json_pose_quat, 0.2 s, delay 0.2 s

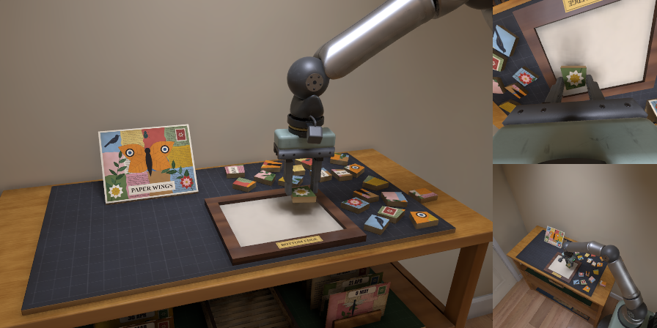R 604 -144 70, -1 0 -100, 99 -16 -1, 43. Base. Camera 942 545 449, -28 -87 -40, -95 30 1
{"arm": {"position": [0.604, -0.144, 0.070], "rotation": [0.004, -0.762, -0.648, 0.003], "gripper": 0.043}, "base": [0.000, 0.000, 0.000]}

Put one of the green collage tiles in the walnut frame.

{"arm": {"position": [0.692, -0.096, 0.069], "rotation": [0.002, -0.709, -0.705, 0.001], "gripper": 0.040}}
